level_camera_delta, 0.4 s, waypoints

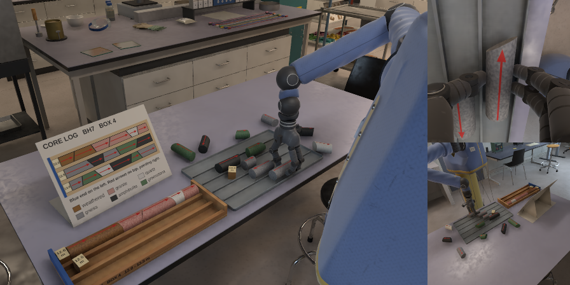R 281 817 1196, 3 100 -3, 64 -5 -76, 36, tips 0 -29 176, 15 29 178, -15 29 178. Base. Camera 857, 0 51 86, 100 0 0

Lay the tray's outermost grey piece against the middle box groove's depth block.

R484440488500500500485t500528488i500477492m500478493 B500500500
